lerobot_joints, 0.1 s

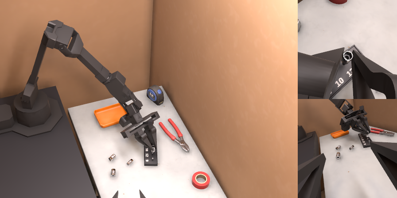R joints 61 22 137 170 63 0, 261 -40 916, 34 94 -10, 94 -33 7, 66. L joints 29 20 120 89 28 60, 422 162 855, 26 -69 -68, -94 -34 -2, 12. Camera -40 -870 2215, 28 65 -70, 93 -36 3
{"right_j1.pos": 61.2, "right_j2.pos": 21.6, "right_j3.pos": 137.4, "right_j4.pos": 170.1, "right_j5.pos": 63.4, "right_j6.pos": -0.3, "right_grip.pos": 100, "left_j1.pos": 28.5, "left_j2.pos": 19.8, "left_j3.pos": 120.0, "left_j4.pos": 88.7, "left_j5.pos": 28.5, "left_j6.pos": 59.8, "left_grip.pos": 18}

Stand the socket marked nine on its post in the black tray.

{"right_j1.pos": 61.2, "right_j2.pos": 21.6, "right_j3.pos": 137.4, "right_j4.pos": 170.1, "right_j5.pos": 63.4, "right_j6.pos": -0.3, "right_grip.pos": 100, "left_j1.pos": 30.1, "left_j2.pos": 19.5, "left_j3.pos": 120.2, "left_j4.pos": 89.6, "left_j5.pos": 27.3, "left_j6.pos": 59.8, "left_grip.pos": 3}
